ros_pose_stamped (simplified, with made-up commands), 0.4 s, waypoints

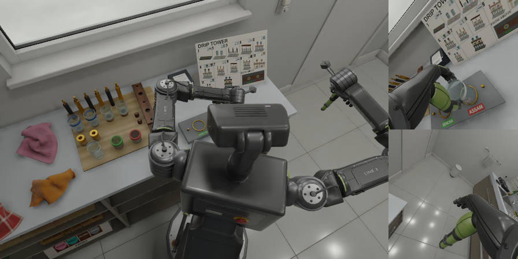R 489 -374 1134, -1 1 -100, 58 -82 -1, 96, tips 15 -12 123, 21 106 124, 4 106 125, -13 107 122, -28 104 102. L 517 83 935, 0 0 -100, -76 -65 0, 51, tips 15 -12 124, 24 -77 125, 7 -77 125, -10 -42 56, -22 -42 51. Base. Camera -262 68 1941, 51 10 -85, 23 -97 3
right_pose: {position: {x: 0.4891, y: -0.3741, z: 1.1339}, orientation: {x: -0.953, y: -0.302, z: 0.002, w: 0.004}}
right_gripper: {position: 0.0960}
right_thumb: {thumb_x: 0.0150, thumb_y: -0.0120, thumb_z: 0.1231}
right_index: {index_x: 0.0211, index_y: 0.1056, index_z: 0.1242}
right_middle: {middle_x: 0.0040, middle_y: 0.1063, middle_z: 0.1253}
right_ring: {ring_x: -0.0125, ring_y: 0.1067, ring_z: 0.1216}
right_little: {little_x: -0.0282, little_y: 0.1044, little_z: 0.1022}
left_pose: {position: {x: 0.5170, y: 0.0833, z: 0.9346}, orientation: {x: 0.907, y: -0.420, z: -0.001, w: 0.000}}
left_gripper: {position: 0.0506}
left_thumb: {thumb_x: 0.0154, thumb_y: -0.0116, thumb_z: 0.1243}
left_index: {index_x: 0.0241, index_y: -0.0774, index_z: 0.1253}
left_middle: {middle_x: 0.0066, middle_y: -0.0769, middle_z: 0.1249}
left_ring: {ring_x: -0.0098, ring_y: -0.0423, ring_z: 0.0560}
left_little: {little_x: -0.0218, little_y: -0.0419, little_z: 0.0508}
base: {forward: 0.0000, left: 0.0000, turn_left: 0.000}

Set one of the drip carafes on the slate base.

right_pose: {position: {x: 0.4893, y: -0.3732, z: 1.1344}, orientation: {x: -0.953, y: -0.303, z: 0.002, w: 0.003}}
left_pose: {position: {x: 0.5186, y: 0.0809, z: 0.9305}, orientation: {x: 0.907, y: -0.422, z: 0.003, w: 0.002}}
left_gripper: {position: 0.0365}
left_thumb: {thumb_x: 0.0161, thumb_y: -0.0339, thumb_z: 0.1204}
left_index: {index_x: 0.0227, index_y: -0.0654, index_z: 0.1234}
left_middle: {middle_x: 0.0064, middle_y: -0.0657, middle_z: 0.1220}
left_ring: {ring_x: -0.0099, ring_y: -0.0425, ring_z: 0.0558}
left_little: {little_x: -0.0214, little_y: -0.0419, little_z: 0.0507}
base: {forward: 0.0002, left: 0.0002, turn_left: 0.000}
